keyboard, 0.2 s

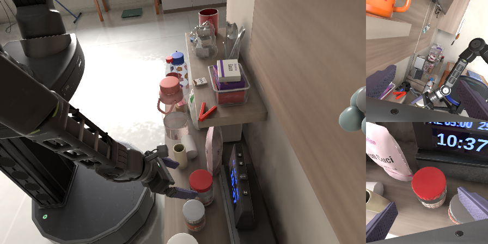R -63 622 392, 54 80 27, 46 -1 -89, 110. L -130 147 802, 27 12 -95, -95 -11 -28, 110. Camera 766, -7 70 71, 99 10 0

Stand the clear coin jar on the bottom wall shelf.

R> d5 r1 s7 q5
